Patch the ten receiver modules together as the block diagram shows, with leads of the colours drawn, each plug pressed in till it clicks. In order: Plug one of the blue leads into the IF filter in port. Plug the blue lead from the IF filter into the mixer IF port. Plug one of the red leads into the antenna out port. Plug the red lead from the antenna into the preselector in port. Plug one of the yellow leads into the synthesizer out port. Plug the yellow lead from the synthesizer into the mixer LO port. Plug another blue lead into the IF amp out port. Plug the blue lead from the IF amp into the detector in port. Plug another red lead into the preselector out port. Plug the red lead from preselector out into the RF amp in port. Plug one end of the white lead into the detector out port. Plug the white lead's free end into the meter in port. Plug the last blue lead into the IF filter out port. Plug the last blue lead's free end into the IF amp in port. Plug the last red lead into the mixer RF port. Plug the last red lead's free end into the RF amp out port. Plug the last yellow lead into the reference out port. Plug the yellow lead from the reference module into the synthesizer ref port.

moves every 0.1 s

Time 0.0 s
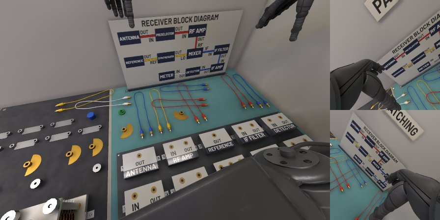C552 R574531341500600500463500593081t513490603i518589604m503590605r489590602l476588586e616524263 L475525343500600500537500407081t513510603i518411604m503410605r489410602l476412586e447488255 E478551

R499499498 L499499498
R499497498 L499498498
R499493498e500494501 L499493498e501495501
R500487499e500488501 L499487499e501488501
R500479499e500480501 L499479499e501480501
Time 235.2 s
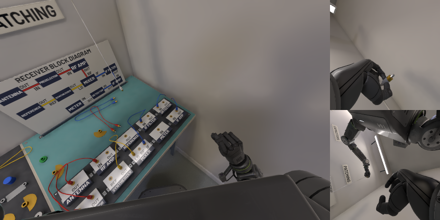C554 R538592292446492584469409471012t514522590i514557591m505536563r492534555l482533550e576606192 L436513365535564569471577443001t515471590i516453591m505462553r492464547l482465543e383546267 E492553

B507506458
B505504472
B502502487
hold
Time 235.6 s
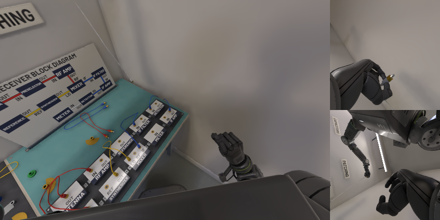C554 R538592292446492584469409471012t514522590i514557591m505536563r492534555l482533550e575605191 L436513365535564569471577443001t515471590i516453591m505462553r492464547l482465543e384546269 E492553

hold
hold
hold
hold
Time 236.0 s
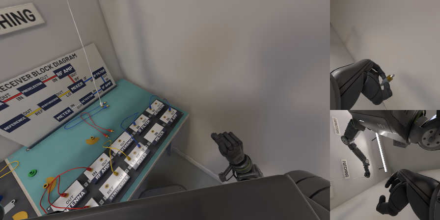C554 R538592292446492584469409471012t514522590i514557591m505536563r492534555l482533550e575606191 L436513365535564569471577443001t515471590i516453591m505462553r492464547l482465543e384546270 E492553

E505500
E526500
E558500
E591500
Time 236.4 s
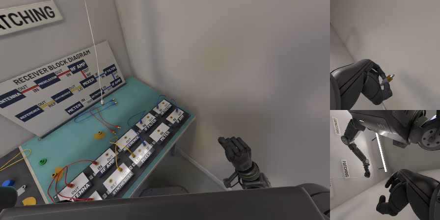C554 R543592289453492588467409474012t514522590i514557591m505536563r492534555l482533550e572606185 L447513370540564566467577445001t515471590i516453591m505462553r492464547l482465543e387546279 E497553

E612500
E614500
E595500
E561500
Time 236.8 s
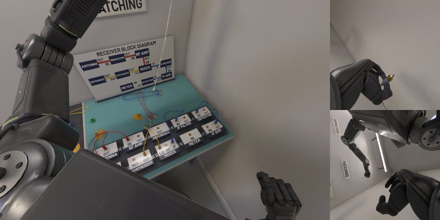C554 R566592261500492600458409493012t514522590i514557591m505536563r492534555l482533550e542606156 L519513378566564539445577467001t515471590i516453591m505462553r492464547l482465543e424546326 E525553

hold
hold
hold
hold
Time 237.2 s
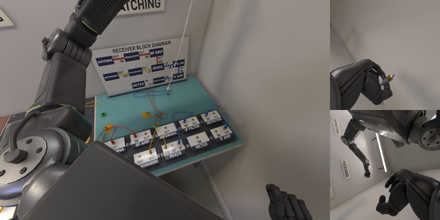C554 R568592257506492599458409495012t514522590i514557591m505536563r492534555l482533550e537606154 L529513376569564534443577471001t515471590i516453591m505462553r492464547l482465543e431546331 E529553

hold
hold
hold
hold
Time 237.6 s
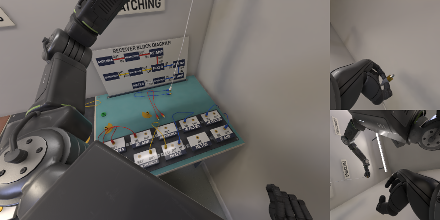C554 R568592257506492599458409495012t514522590i514557591m505536563r492534555l482533550e537606154 L529513376569564534443577471001t515471590i516453591m505462553r492464547l482465543e431546331 E529553

hold
hold
hold
hold
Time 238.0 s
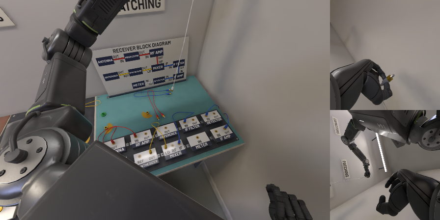C554 R568592257506492599458409495012t514522590i514557591m505536563r492534555l482533550e537606154 L529513376569564534443577471001t515471590i516453591m505462553r492464547l482465543e431546331 E529553

hold
hold
hold
hold
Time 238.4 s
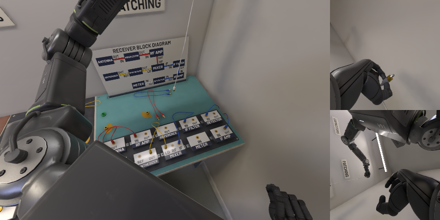C554 R568592257506492599458409495012t514522590i514557591m505536563r492534555l482533550e537606154 L529513376569564534443577471001t515471590i516453591m505462553r492464547l482465543e431546331 E529553

hold
hold
hold
hold
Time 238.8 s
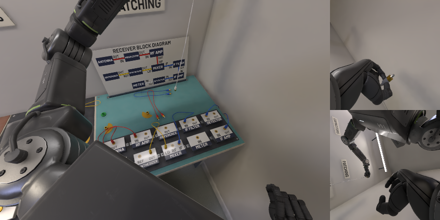C554 R568592257506492599458409495012t514522590i514557591m505536563r492534555l482533550e537606154 L529513376569564534443577471001t515471590i516453591m505462553r492464547l482465543e431546331 E529553

hold
hold
hold
hold
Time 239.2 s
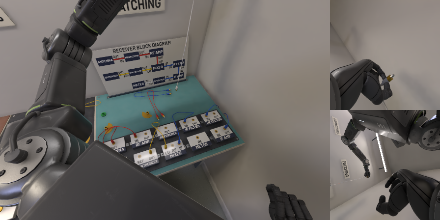C554 R568592257506492599458409495012t514522590i514557591m505536563r492534555l482533550e537606154 L529513376569564534443577471001t515471590i516453591m505462553r492464547l482465543e431546331 E529553

hold
hold
hold
hold
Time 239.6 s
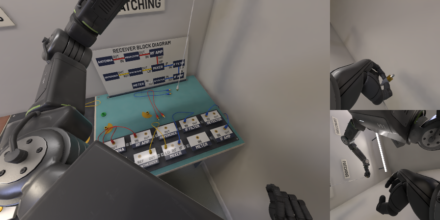C554 R568592257506492599458409495012t514522590i514557591m505536563r492534555l482533550e537606154 L529513376569564534443577471001t515471590i516453591m505462553r492464547l482465543e431546331 E529553

hold
hold
hold
hold
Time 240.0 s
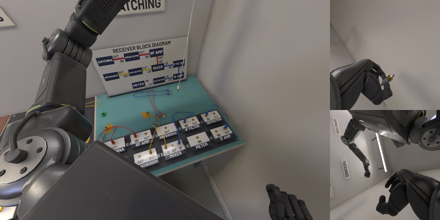C554 R568592257506492599458409495012t514522590i514557591m505536563r492534555l482533550e537606154 L529513376569564534443577471001t515471590i516453591m505462553r492464547l482465543e431546331 E529553

hold
hold
hold
hold
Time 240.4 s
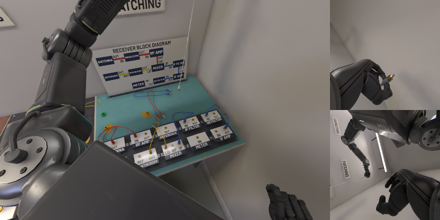C554 R568592257506492599458409495012t514522590i514557591m505536563r492534555l482533550e537606154 L529513376569564534443577471001t515471590i516453591m505462553r492464547l482465543e431546331 E529553

hold
hold
hold
hold
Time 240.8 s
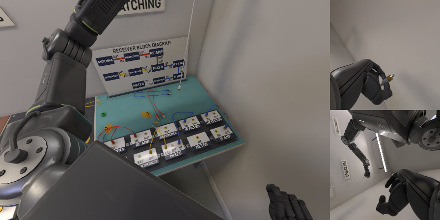C554 R568592257506492599458409495012t514522590i514557591m505536563r492534555l482533550e537606154 L529513376569564534443577471001t515471590i516453591m505462553r492464547l482465543e431546331 E529553

hold
hold
hold
hold
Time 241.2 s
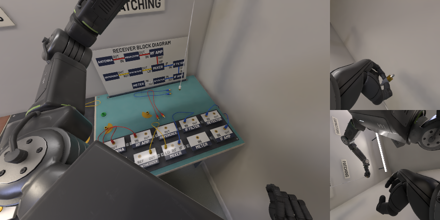C554 R568592257506492599458409495012t514522590i514557591m505536563r492534555l482533550e537606154 L529513376569564534443577471001t515471590i516453591m505462553r492464547l482465543e431546331 E529553

hold
hold
hold
hold
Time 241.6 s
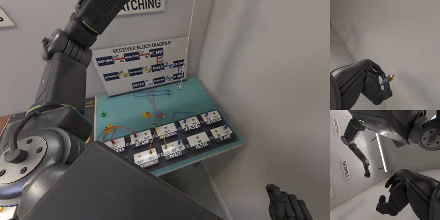C554 R568592257506492599458409495012t514522590i514557591m505536563r492534555l482533550e537606154 L529513376569564534443577471001t515471590i516453591m505462553r492464547l482465543e431546331 E529553

hold
hold
hold
hold
L498501494
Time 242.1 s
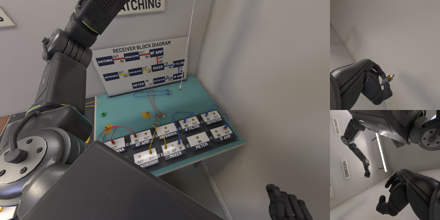C554 R568592257506492599458409495012t514522590i514557591m505536563r492534555l482533550e537606154 L529513376569564534443577471001t515471590i516453591m505462553r492464547l482465543e431546331 E529553

L496503490500500501500
L493505485
L492506482
L491507481499500501500
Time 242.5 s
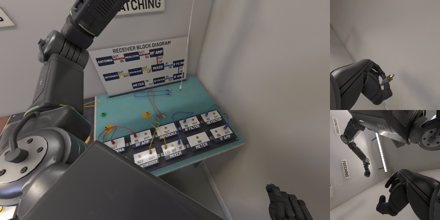C554 R568592257506492599458409495012t514522590i514557591m505536563r492534555l482533550e537606154 L528514374568564534442576471001t515471590i516453591m505462553r492464547l482465543e427547330 E529553

L491507480499500502500
L491507480
L491508480499500502500
L491512479499500503500
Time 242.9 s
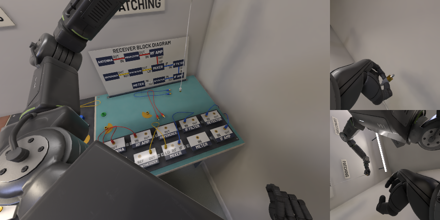C554 R568592257506492599458409495012t514522590i514557591m505536563r492534555l482533550e537606154 L525517368567566534441575470001t515471590i516453591m505462553r492464547l482465543e423548328 E529553

L492517480498500504500
L493523481497500506500
L494527485497501507500
L496528490496501507500
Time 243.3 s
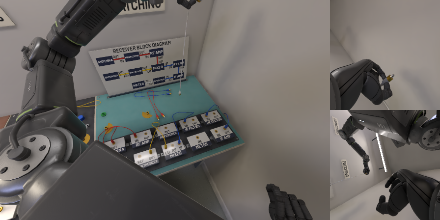C554 R568592257506492599458409495012t514522590i514557591m505536563r492534555l482533550e538606154 L522524361563570532437571468001t515471590i516453591m505462553r492464547l482465543e418549326 E529553

L498526495497500507500
L500520498497500505500
L501514499498500504500
L501510499498500503500
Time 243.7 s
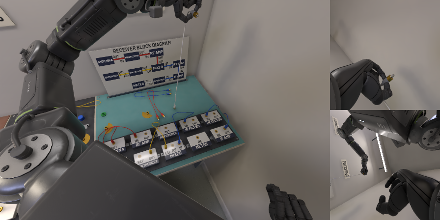C554 R568592257506492599458409495012t514522590i514557591m505536563r492534555l482533550e538606154 L522531360559575530433566466001t515471590i516453591m505462553r492464547l482465543e417551325 E529553

L501507499499500503500
L501506499
L501506500499500502500
L501506501499500502500
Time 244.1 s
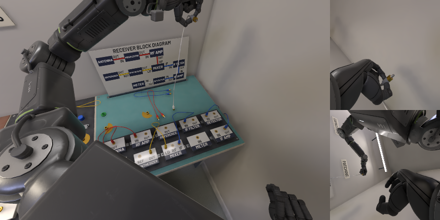C554 R568592257506492599458409495012t514522590i514557591m505536563r492534555l482533550e537606154 L522534360557577529431564465001t515471590i516453591m505462553r492464547l482465543e417551325 E529553

L501506504499500502500
L502506510499500502500
L504507517499500502500e506499503
L506510526499500503500
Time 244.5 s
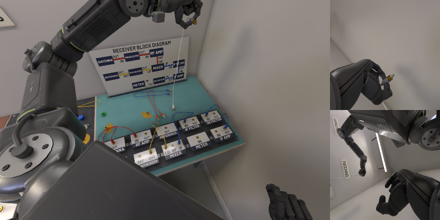C554 R568592257506492599458409495012t514522590i514557591m505536563r492534555l482533550e537606154 L522537363555579528430562464001t515471590i516453591m505462553r492464547l482465543e418552326 E529553

L508514533498500504500
L509522538497500507500
L509532540496499509500
L509544537495499512500
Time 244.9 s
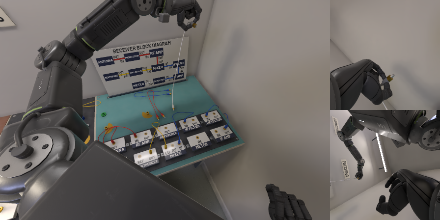C554 R568592257507492599458409495012t514522590i514557591m505536563r492534555l482533550e537606154 L525544375550583525426555462001t515471590i516453591m505462553r492464547l482465543e424553329 E529553

L509556531496498514500
L510567521499496515500
L513574510503494516500e513514504
L519575497507493517500
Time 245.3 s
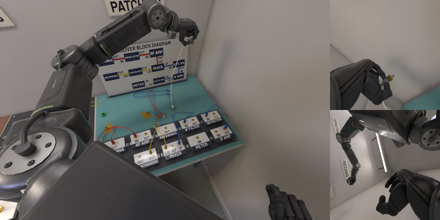C554 R568592257507492599458409495012t514522590i514557591m505536563r492534555l482533550e537606153 L528565384535591524419542458001t515471590i516453591m505462553r492464547l482465543e431557331 E529553

L528573485510493519500t503487493i502512492
L538569472514492522500
L546566461517491523500
L551562453522491522500
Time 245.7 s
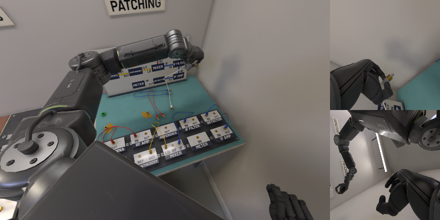C554 R568592257507492599458409495012t514522590i514557591m505536563r492534555l482533550e537606153 L538589378510592538415527456001t517471590i516453591m505462553r492464547l482465543e441562333 E529553

L553561448525491521500
L554560446527492519500
L553559446528492518500e585533483
L548553452521495519500e586508481
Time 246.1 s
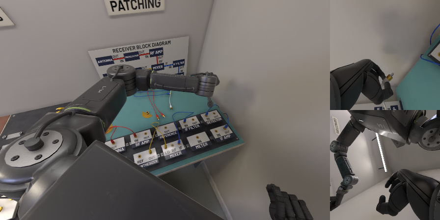C554 R568592257507492599458409495012t514522590i514557591m505536563r492534555l482533550e537605153 L552607364488580559414520454001t517471590i516453591m505462553r492464547l482465543e465573332 E529553

L541546461513497521500e585479480
L532540473507498523500e579469477
L522536486506498520500t500487494e563479475
L515532496506499515500e544498476
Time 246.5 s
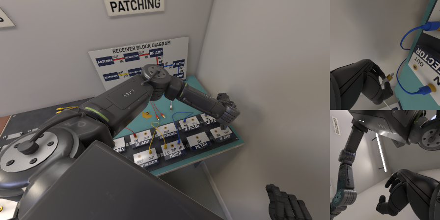C554 R567592257507492599458409495012t514522590i514557591m505536563r492534555l482533550e537606154 L566624352466563570412505453001t517471590i516453591m505462553r492464547l482465543e491568325 E529553

L508525503e524508483
L502518505
L499510504500500501500
Lt500486493i502513493
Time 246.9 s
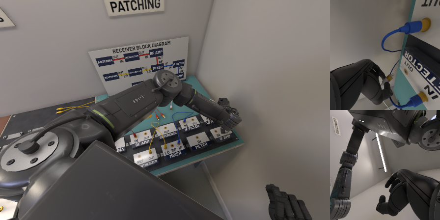C554 R567593257506492599458409495012t514522590i514557591m505536563r492534555l482533550e537606154 L568631353461557572412500452001t516471590i516453591m505462553r492464547l482465543e498570320 E529553

hold
hold
hold
Li501514491
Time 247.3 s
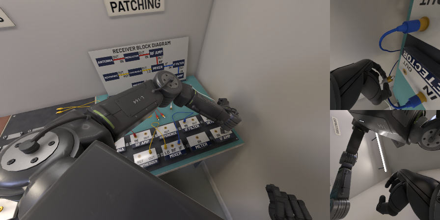C554 R568593257506492599458409495012t514522590i514557591m505536563r492534555l482533550e537606154 L568632354461557572412500452001t514471590i517453592m505462553r492464547l482465543e498571320 E529553

hold
L498499500
hold
L498499500
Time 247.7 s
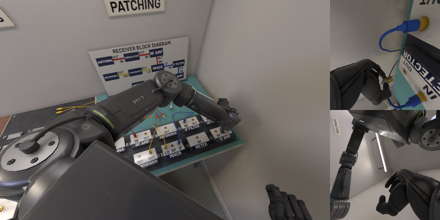C554 R568593257506492599458409495012t514522590i514557591m505536563r492534555l482533550e537606154 L568632354461557572412500452001t513471590i516453592m505462553r492464547l482465543e498571320 E529553

L498499500
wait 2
L498507502
L498515503
L499518502
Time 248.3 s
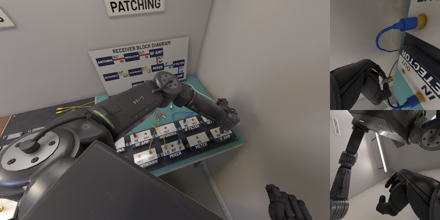C554 R568593257506492599458409495012t514522590i514557591m505536563r492534555l482533550e537606154 L567634354461557572412500452001t513471590i516453592m505462553r492464547l482465543e498572320 E529553

L500515500
L500510498e500513496
L500507497e498513497
L499505497
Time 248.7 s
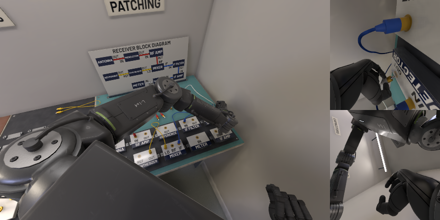C554 R568592257507492599458409495012t514522590i514557591m505536563r492534555l482533550e537606154 L568638354461557572412500452001t513471590i516453592m505462553r492464547l482465543e498576319 E529553

L498503498
L498503498
L498502498
L499501496
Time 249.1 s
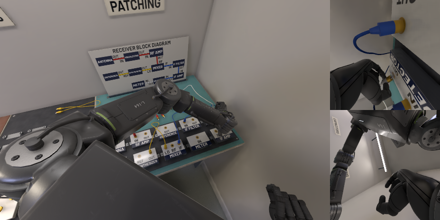C554 R568592257506492599458409495012t514522590i514557591m505536563r492534555l482533550e537606154 L568639354461557572412500452001t513471590i516453592m505462553r492464547l482465543e498577318 E529553

L499500495e500506498
L500499494e498507498
L500499493e498508498
L501500492e499509497
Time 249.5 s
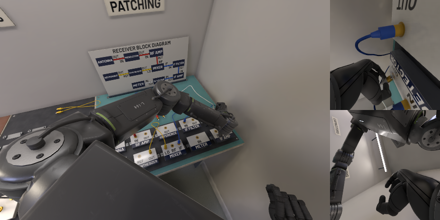C554 R568592257506492599458409495012t514522590i514557591m505536563r492534555l482533550e537606154 L568639352461557572412500452001t513471590i516453592m505462553r492464547l482465543e497579318 E529553

L501501491e500510496
L501502491e499510496
L501502492e499509496
hold
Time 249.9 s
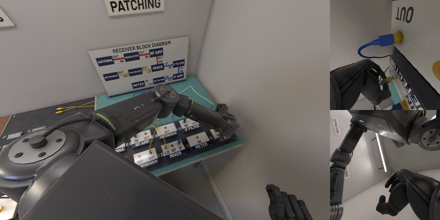C554 R568592257506492599458409495012t514522590i514557591m505536563r492534555l482533550e537606154 L569639350461558572412500452001t513471590i516452592m505462553r492464547l482465543e497582317 E529553

L500501496
hold
hold
L499501497
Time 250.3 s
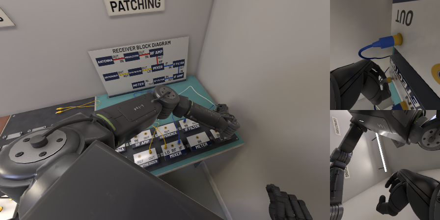C554 R568592257506492599458409495012t514522590i514557591m505536563r492534555l482533550e537606154 L569639350461557572412500452001t513471590i516452592m505462553r492464547l482465543e497582316 E529553

L499501497501501500500t504483490i503518487
L498502497501501498500t506474481i506525477m500500501r500500501
L497504497502501496500t507471476i507527471
L496506497502500495500t508470475i508528470
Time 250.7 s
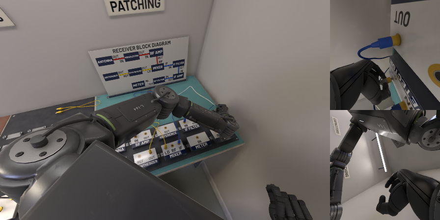C554 R568592257506492599458409495012t514522590i514557591m505536563r492534555l482533550e537606154 L569639350462557573412502453000t512469590i515452592m505462553r492464548l482465543e496583317 E529553

L496507498502500495500m500500499r500499499
L497508498t508473477
L498508498i509531470
L498508498
